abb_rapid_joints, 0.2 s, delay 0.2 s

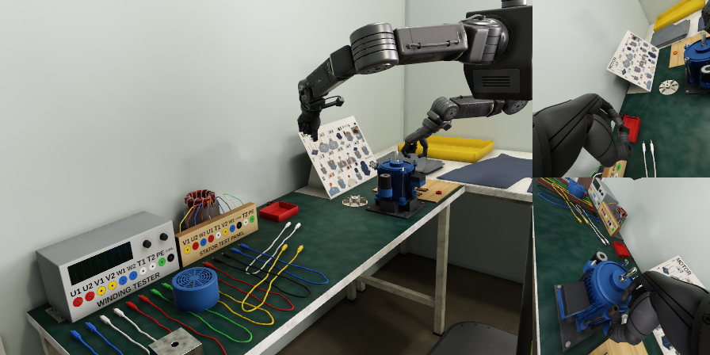R joints 16 43 -60 126 14 -61 34, 363 -71 185, 3 0 -100, 80 60 3, 13, tips 14 21 91, 14 58 92, 6 37 61, -9 34 54, -19 33 48. L joints 101 73 -120 102 103 -34 -22, 508 321 320, 0 0 -100, -76 65 -1, 4, tips 14 -27 90, 15 -48 92, 5 -38 52, -9 -35 47, -18 -35 42. Torso joints 870. Base. Camera -338 1377 627, 68 -67 -29, -72 -69 -8
T_ROB_R: MoveAbsJ [16.3,43.1,-59.8,126.2,13.7,-61.2,34.0], vmax, fine, tool0;
T_ROB_R: g_MoveTo 13.1;
T_ROB_R: Set_thumb [14.5,21.3,90.6];
T_ROB_R: Set_index [14.2,57.5,91.9];
T_ROB_R: Set_middle [5.6,36.6,61.2];
T_ROB_R: Set_ring [-8.6,33.6,54.0];
T_ROB_R: Set_little [-18.6,33.3,47.8];
T_ROB_L: MoveAbsJ [101.0,73.1,-120.2,101.8,102.9,-34.1,-21.8], vmax, fine, tool0;
T_ROB_L: g_MoveTo 3.6;
T_ROB_L: Set_thumb [14.0,-26.6,90.4];
T_ROB_L: Set_index [15.3,-48.0,91.7];
T_ROB_L: Set_middle [5.3,-37.7,52.5];
T_ROB_L: Set_ring [-8.7,-35.2,47.2];
T_ROB_L: Set_little [-18.3,-35.2,42.4];
Set_torso [870.0];
Set_base [0.0,0.0,0.0];

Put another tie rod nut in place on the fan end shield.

T_ROB_R: MoveAbsJ [23.5,49.5,-57.9,129.5,29.9,-59.9,23.9], vmax, fine, tool0;
T_ROB_R: g_MoveTo 13.3;
T_ROB_R: Set_thumb [14.6,21.2,90.4];
T_ROB_R: Set_index [14.5,57.4,92.0];
T_ROB_R: Set_middle [5.7,36.6,61.6];
T_ROB_R: Set_ring [-8.6,33.5,55.6];
T_ROB_R: Set_little [-18.5,33.4,49.0];
T_ROB_L: MoveAbsJ [101.0,73.1,-120.3,101.8,102.8,-34.1,-21.7], vmax, fine, tool0;
T_ROB_L: g_MoveTo 0.0;
T_ROB_L: Set_thumb [15.5,-34.5,86.8];
T_ROB_L: Set_index [16.4,-40.4,87.5];
T_ROB_L: Set_middle [5.3,-37.2,53.2];
T_ROB_L: Set_ring [-8.3,-34.9,47.6];
T_ROB_L: Set_little [-18.0,-35.2,42.3];
Set_base [0.0,0.2,0.0];
